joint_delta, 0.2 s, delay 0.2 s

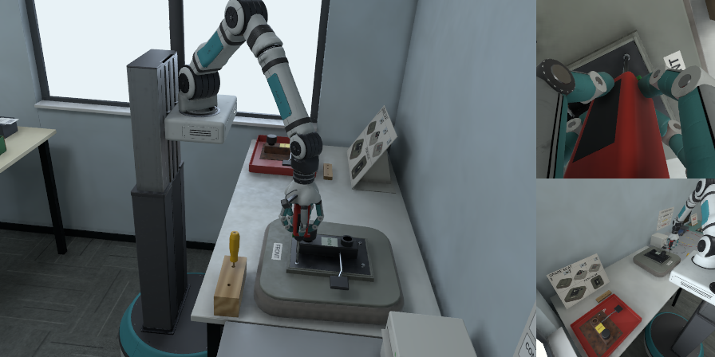R joints 47 40 101 0 37 -145, 437 -401 218, 2 -2 -100, -14 99 -3, 37, tips 0 -29 145, 26 -7 146, 12 22 145, -14 21 145, -25 -8 145. Torso joints 826. Base. Camera 393 -1548 948, -4 89 -45, 100 8 5

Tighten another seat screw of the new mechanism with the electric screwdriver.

R499482503501515490484t501530482i461516470m479470474r518464471l539506471 B500500500
